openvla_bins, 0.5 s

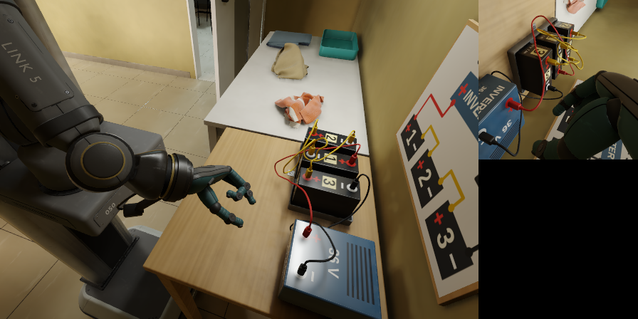R 8 82 374, 68 72 18, 44 -59 68, 22, tips 13 16 104, 13 63 105, 5 37 62. Base. Camera 545, 2 -71 -71

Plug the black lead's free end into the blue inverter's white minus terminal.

125 124 126 128 128 128 70 128 128 128 128 128 128 128 128 128 128 128 128
